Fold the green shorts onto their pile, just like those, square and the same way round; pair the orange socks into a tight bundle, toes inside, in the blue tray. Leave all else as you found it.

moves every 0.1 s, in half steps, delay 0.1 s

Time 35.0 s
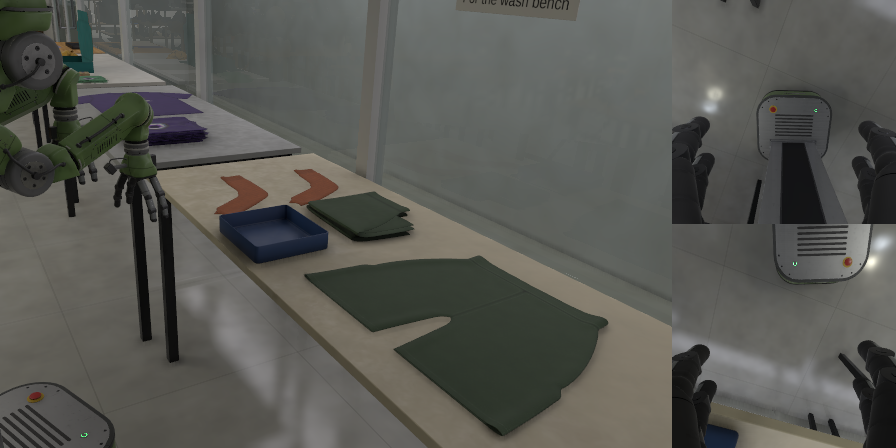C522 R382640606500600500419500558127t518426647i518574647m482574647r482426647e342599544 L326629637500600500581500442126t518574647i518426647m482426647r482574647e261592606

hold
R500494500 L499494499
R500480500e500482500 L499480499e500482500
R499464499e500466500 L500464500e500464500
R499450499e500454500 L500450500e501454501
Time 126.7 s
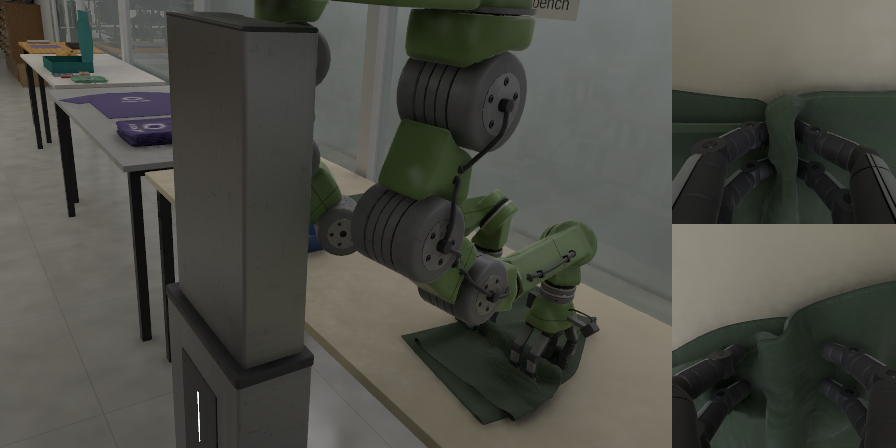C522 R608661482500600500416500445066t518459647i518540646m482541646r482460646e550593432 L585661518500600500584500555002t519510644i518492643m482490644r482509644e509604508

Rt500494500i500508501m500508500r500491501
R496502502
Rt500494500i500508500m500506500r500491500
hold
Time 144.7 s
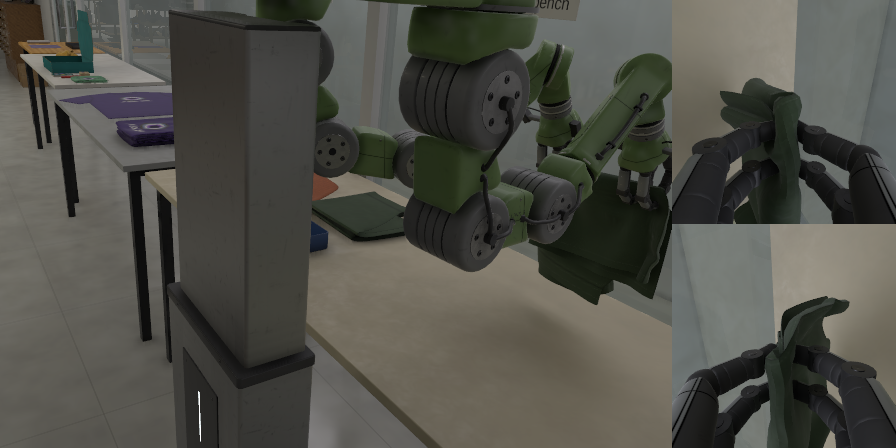C522 R652583508539588526426547452003t519490644i518508643m482509643r482489645e576569451 L627583546539588526574453548001t518510644i518493643m482492643r482509644e541572517

hold
hold
hold
hold
hold
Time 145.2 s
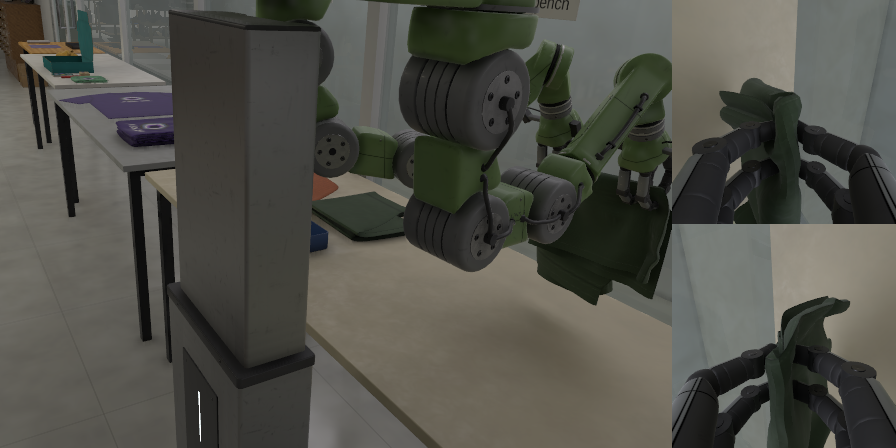C522 R652583508539588526426547452003t519490644i518508643m482509643r482489645e576569451 L627583546539588526574453548001t518510644i518493643m482492643r482509644e541572517

hold
hold
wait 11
B500503501
B500508501
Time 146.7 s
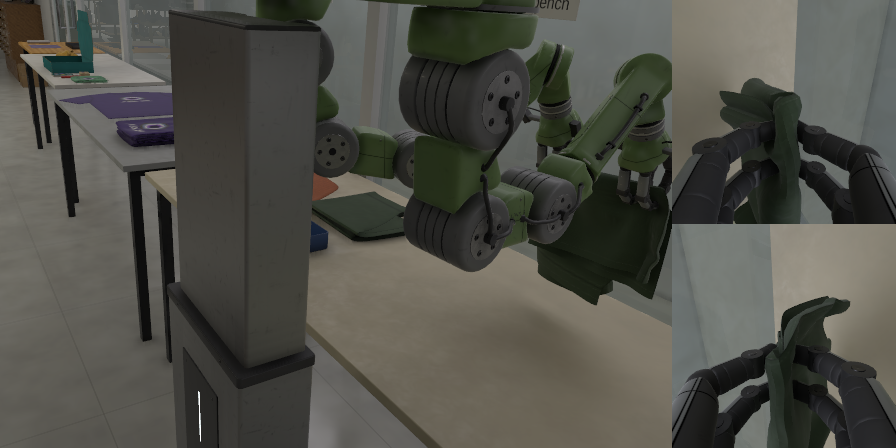C522 R652583508539588526426547452003t519490644i518508643m482509643r482489645e576569451 L627583546539588526574453548001t518510644i518493643m482492643r482509644e541572517

B500515500
B501521500
B501527500
L493498505 B501533500
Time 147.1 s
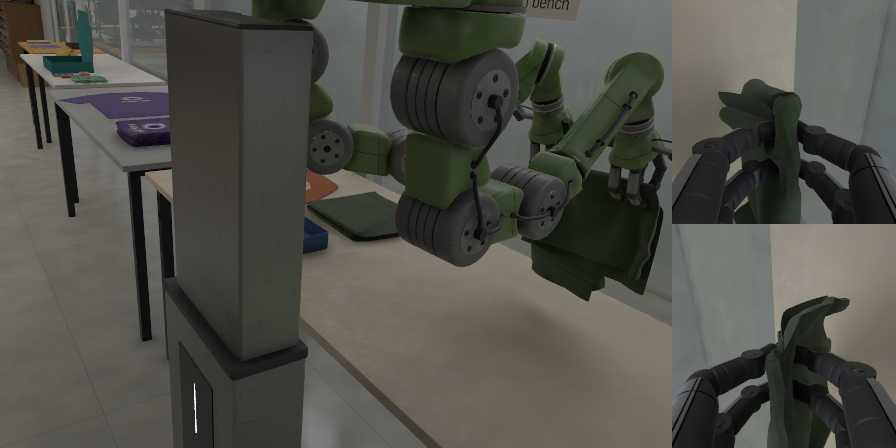C522 R649583513539588526426547452003t519490644i518508643m482509643r482489645e574569456 L624583552539588526574453548001t518510644i518493643m482492643r482509644e538572521

B500538500
B501542500
B501547500
B501551500
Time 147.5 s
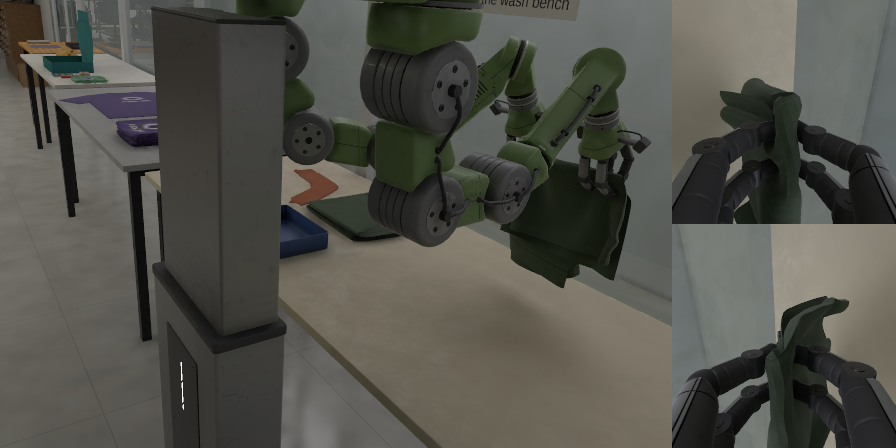C522 R640583528539588526426547452003t519490644i518508643m482509643r482489645e565569469 L615583566539588526574453548001t518510644i518493643m482492643r482509644e530572534

B501556500
B501559500
B501563500
B501565501
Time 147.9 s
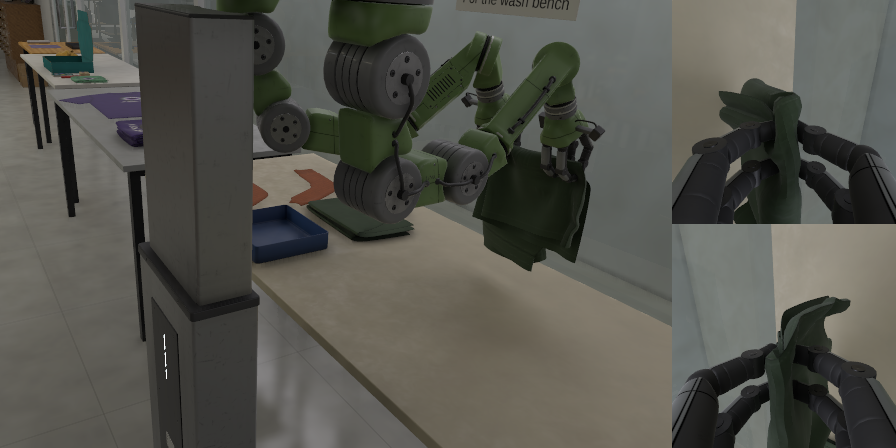C522 R627583548539588526426547452003t519490644i518508643m482509643r482489645e553569489 L602583586539588526574453548001t518510644i518493643m482492643r482509644e518572554

B502567501
B502568500
B502570500
B501571500
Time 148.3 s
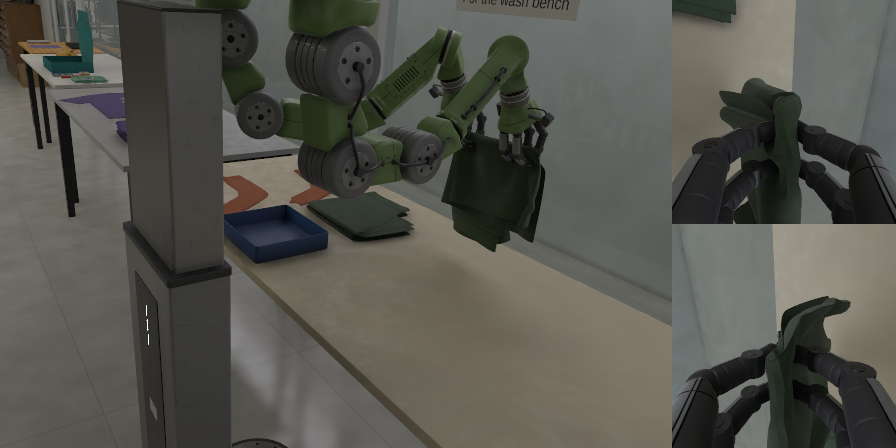C522 R612583573539588526426547452003t519490644i518508643m482509643r482489645e538569513 L587583611539588526574453549001t518510644i518493643m482492643r482509644e503572578

B501572500
B502571500
B502570501
B501569501
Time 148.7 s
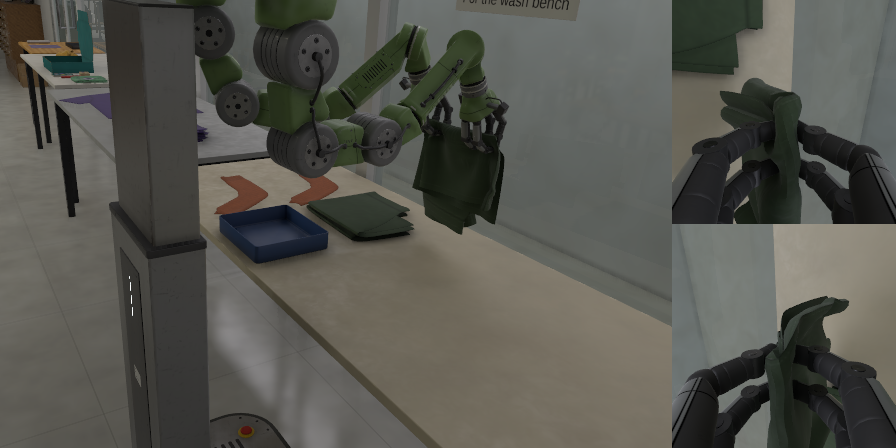C522 R596583599539588526426547452003t519490644i518508643m482509643r482489645e522569539 L571583637539588526574453549001t518510644i518493643m482492643r482509644e487572604

B501567500
B502564500
B502562500
B501559500
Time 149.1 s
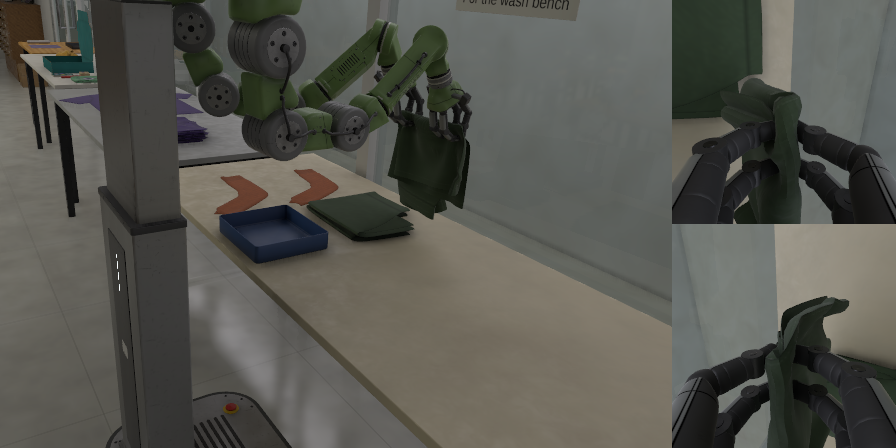C522 R581583623539588526426547451003t519490644i518508643m482509643r482489645e507569563 L556583661539588526574453549001t518510644i518493643m482492643r482509644e472572628

B501555500
B501551500
B501548500
B501542500
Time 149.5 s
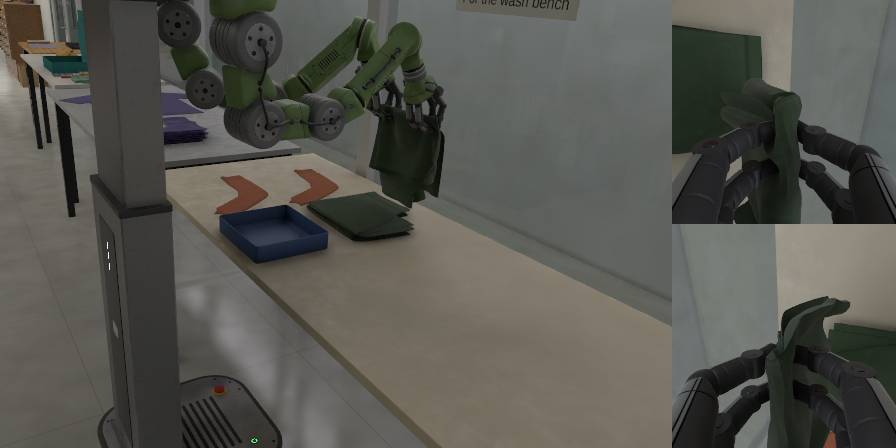C522 R569583642539588526426547451003t519490644i518508643m482509643r482489645e495569583 L544583681539588526574453549001t518510644i518493643m482492643r482509644e459572648

B501537500
B501531500
B500526500
B500520500
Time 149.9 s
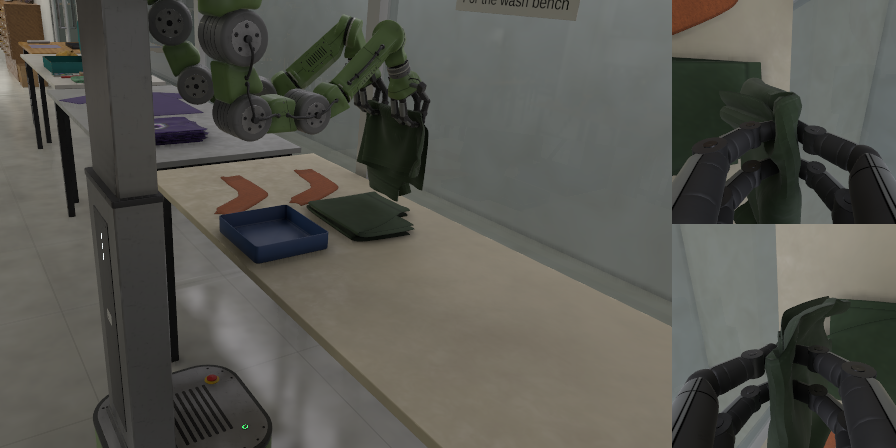C522 R561583655539588526426547451003t519490644i518508643m482509643r482489645e486569597 L536583694539588526574453549001t518510644i518493643m482492643r482509644e451572662

B500515500
B500509500
hold
hold
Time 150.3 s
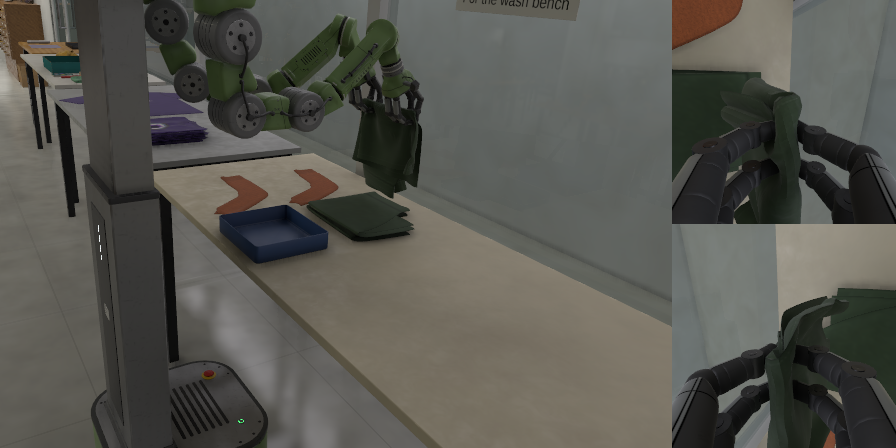C522 R558583660539588526426547451003t519490644i518508643m482509643r482489645e483569603 L533583698539588526574453549001t518510644i518493643m482492643r482509644e447572668

hold
hold
hold
hold
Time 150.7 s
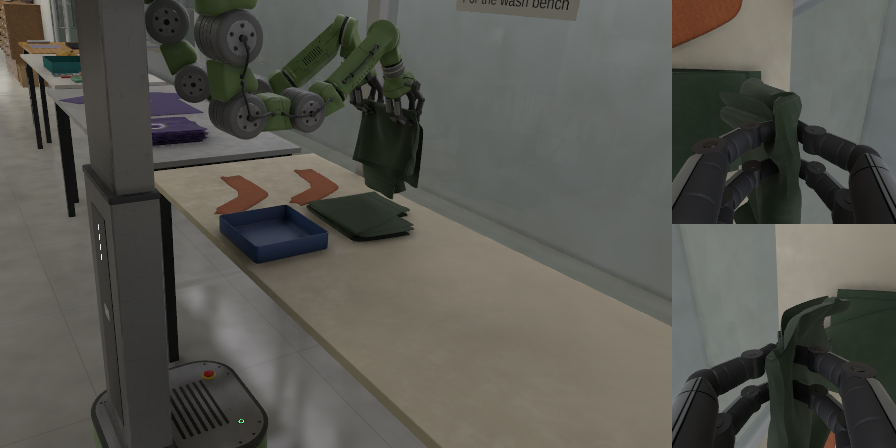C522 R558583659539588526426547452003t519490644i518508643m482509643r482489645e483569603 L533583697539588526574453549001t518510644i518493643m482492643r482509644e447572668

hold
hold
hold
hold
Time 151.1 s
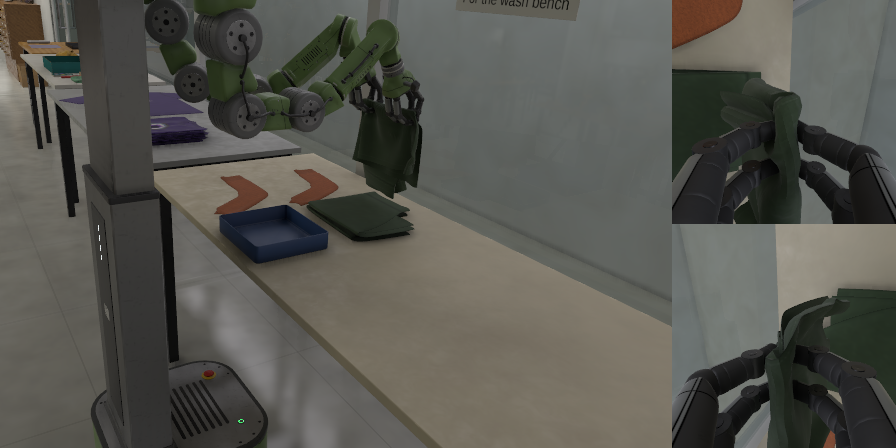C522 R558583660539588526426547451003t519490644i518508643m482509643r482489645e483569603 L533583698539588526574453549001t518510644i518493643m482492643r482509644e447572668

hold
hold
hold
hold
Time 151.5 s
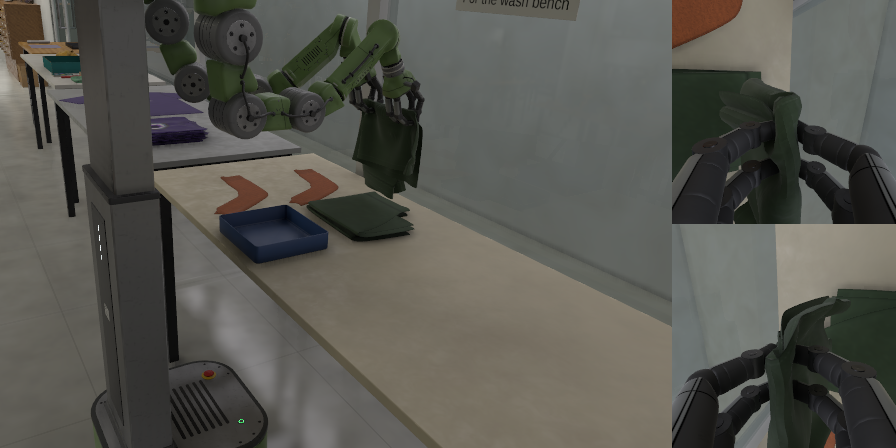C522 R558583659539588526426547452003t519490644i518508643m482509643r482489645e483569603 L533583698539588526574453549001t518510644i518493643m482492643r482509644e447572668

hold
hold
R503498503 L503498503
R512498508 L509498508
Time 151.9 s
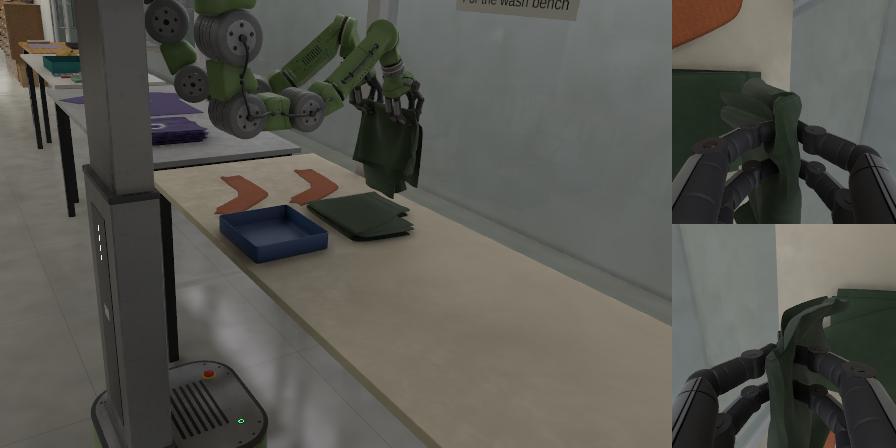C522 R558583659539588526426547451003t519490644i518508643m482509643r482489645e483569603 L533583698539588526574453549001t518510644i518493643m482492643r482509644e447572668

R516498512 L513498512
R516498512501500499500 L518498513501500499500
R516498512 L518498513
R516498512 L516498512
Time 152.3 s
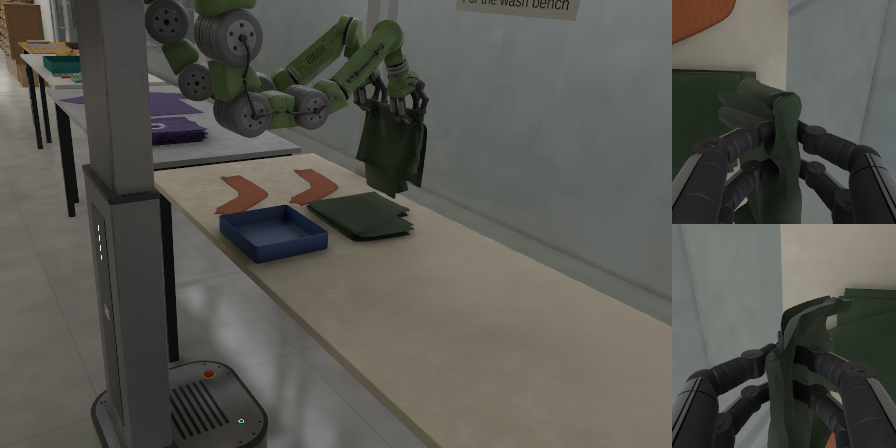C522 R562583662539588526426547452003t519490644i518508643m482509643r482489645e485568604 L537583700539588526574453549001t518510644i518493643m482492643r482509644e449571669

R518498513 L516498512
R518498513501500496500 L518500513501500499500
R518500513 L519498515
R519500515 L519500515503500497500
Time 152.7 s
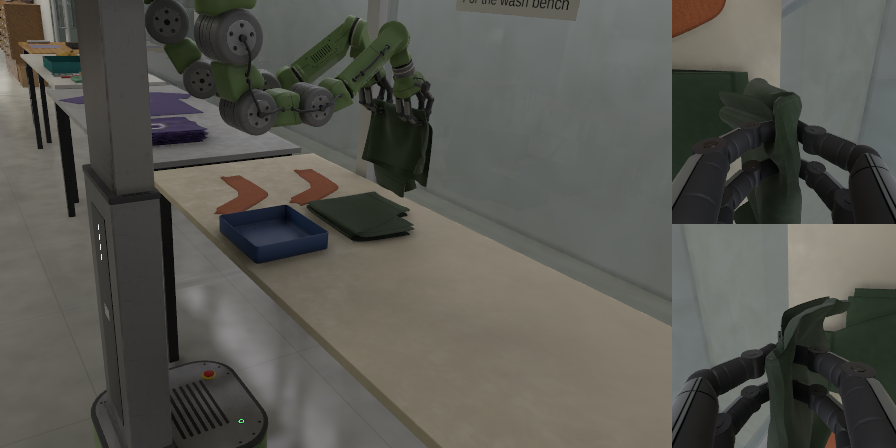C522 R566583665540588526427548452003t519490644i518508643m482509643r482489645e488566607 L541584703539588526573453549001t518510644i518493643m482492643r482509644e452569670

R519500515 L518500516
R518500513501500499500 L518502513
R518500513503500497500 L518502513500500497500
R519502512 L518502513
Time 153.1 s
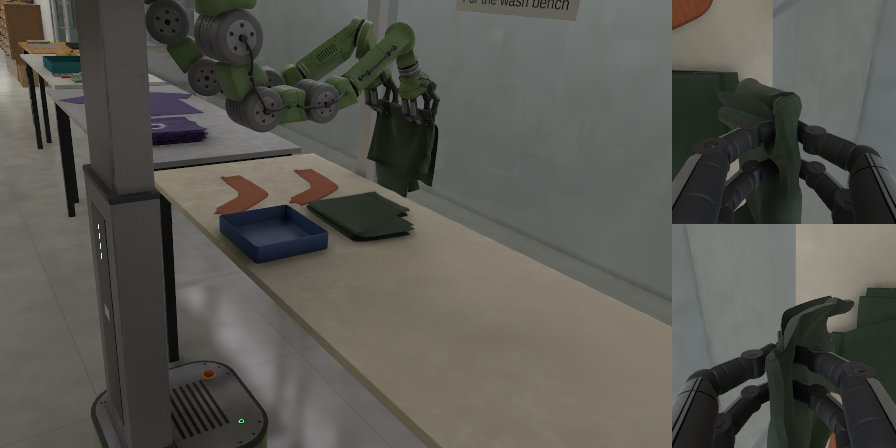C522 R571584668540588527427548452003t519490644i518508643m482509643r482489645e491565609 L546584706540588527573452548001t518510644i518493643m482492643r482509644e455567672

R518502513 L516500515
R518502513 L515502513503500497500
R516504512501500496500 L516504512
R515504511 L515504511
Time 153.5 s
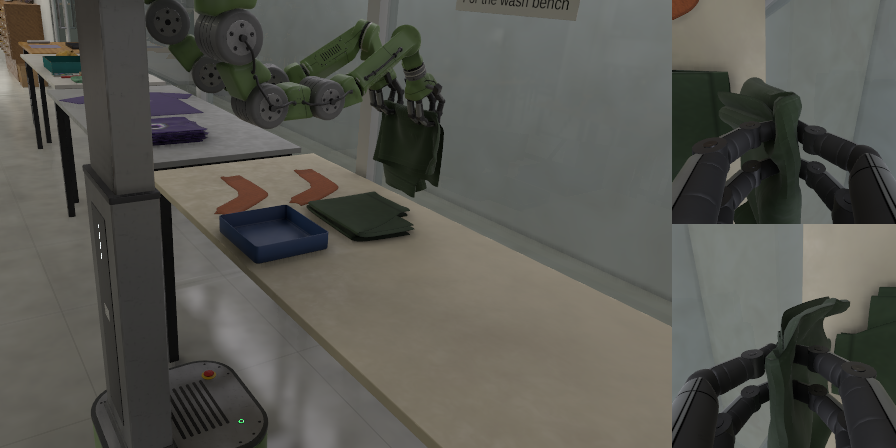C522 R576585671541587527427549452003t519490644i518508643m482509643r482489645e494563611 L551585709541587527572450548001t518510644i518493643m482492643r482509644e457565673

R515504511 L515506511
R515506511 L515506511
R515508511501500499500 L515510511501502499500
R513510509503500497500 L512510511503502497500
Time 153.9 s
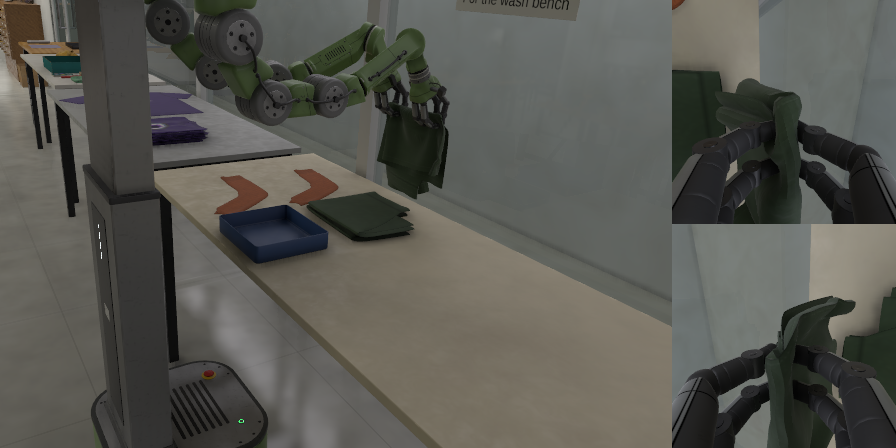C522 R580587674542587527428550452003t519490644i518508643m482509643r482489645e496562612 L555587712541587528572450548001t518510644i518493643m482492643r482509644e459563675

R512514508r500541470 L510512509
R510516507 L509516508
R506516505 L506516505500500497500
R503518503 L502518504
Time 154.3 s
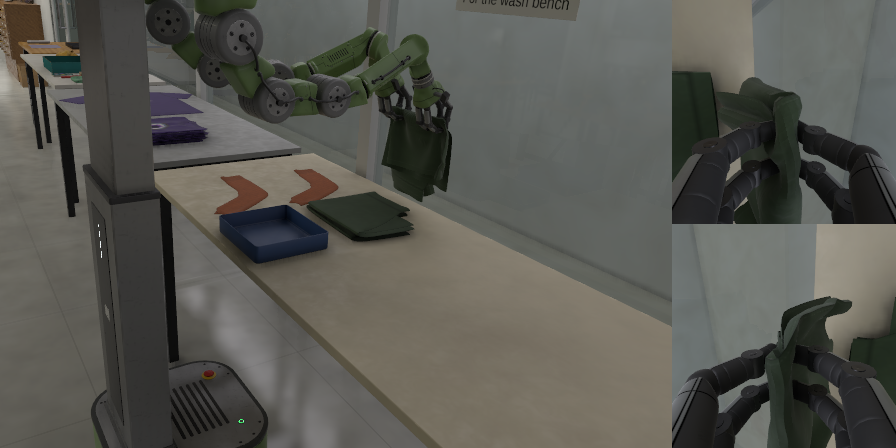C522 R583591676542586528428551453003t519490644i518508643m482509643r482489645e498562613 L558591714542586528572449547001t518510644i518493643m482492643r482509644e461562675

R497520500 L497520500501500499500
R493522496501500499500 L491524498
R488524492 L487526494
R487526491 L485526492
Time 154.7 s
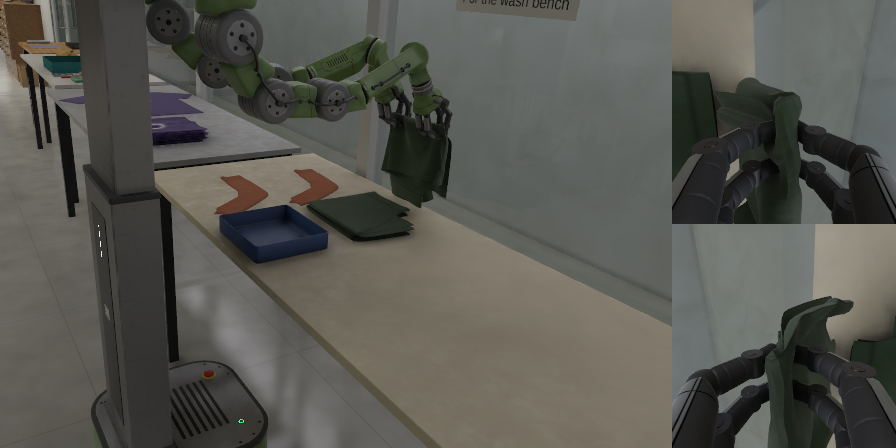C522 R583596676543586528428551453003t519490644i518508643m482509643r482489645e497564613 L558596714543586528572449547001t518510644i518493643m482492643r482509644e460564675

R485526489 L485526489
R484524491 L484522491
R485520492 L485520492
R487518494 L485520492
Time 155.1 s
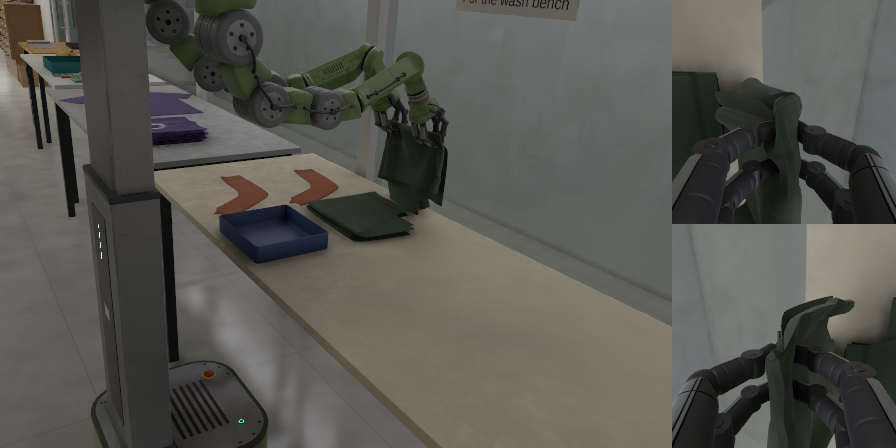C522 R580602674543586528428551453003t519490644i518508643m482509643r482489645e495569611 L555602712543586528572449547001t518510644i518493643m482492643r482509644e457570674

R487518491 L485518492
R487518491 L485516492
R487516491 L488514492
R485514492 L487516491
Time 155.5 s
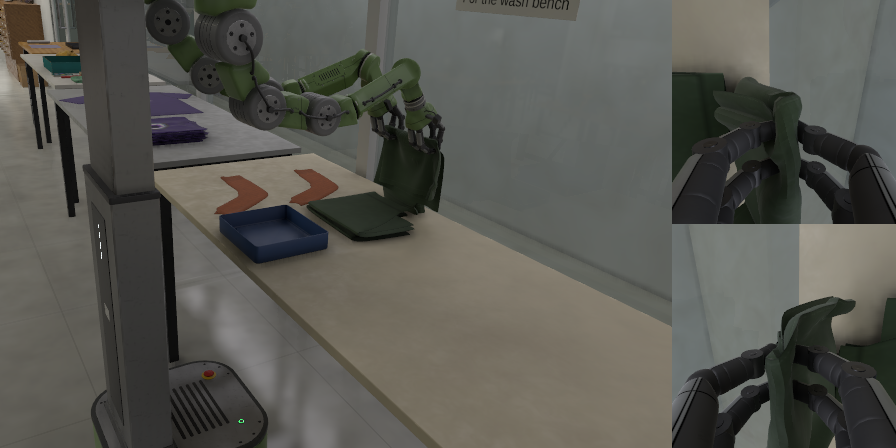C522 R578606673543586528428551453003t519490644i518508643m482509643r482489645e492573609 L553606711543586528572449547001t518510644i518493643m482492643r482509644e454573673

R485512492 L485512492
R487510494 L485512492
R488510492 L487510494
R488510492 L487512494
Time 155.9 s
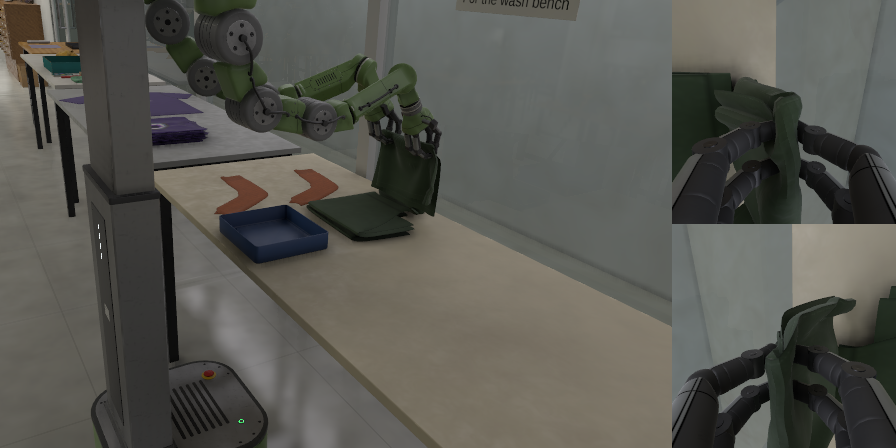C522 R576609671543586528428551453003t519490644i518508643m482509643r482489645e490576608 L551609709543586528572449547001t518510644i518493643m482492643r482509644e452577672

R487510491 L488510492
R487508494 L488508492
R487506494 L487506494
R490504493 L488504495
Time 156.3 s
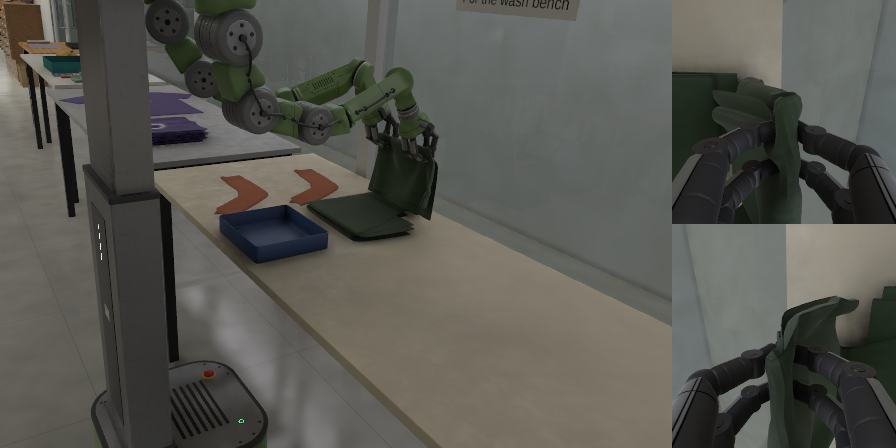C522 R574611670543586528428551453003t519490644i518508643m482509643r482489645e488578606 L549611708543586528572449547001t518510644i518493643m482492643r482509644e450579671

R490504493 L488506495
R490504493 L491502495
L493500496
hold
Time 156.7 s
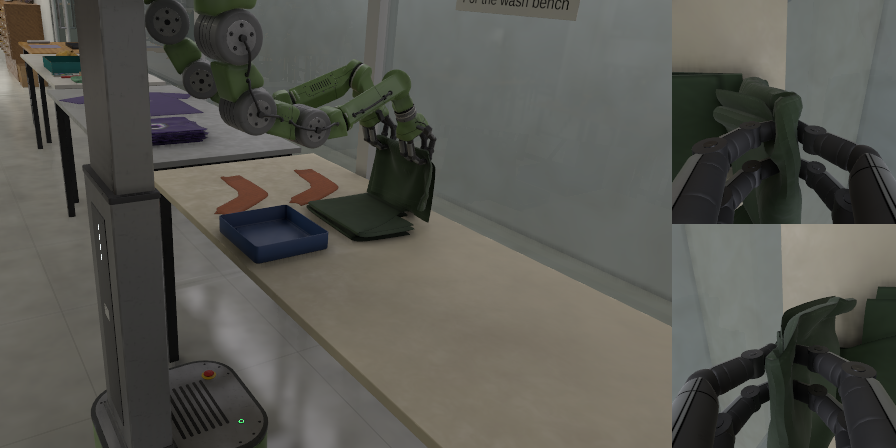C522 R572613669543586528428551453003t519490644i518508643m482509643r482489645e486580605 L547613707543586528572449547001t518510644i518493643m482492643r482509644e448581670

hold
hold
hold
hold
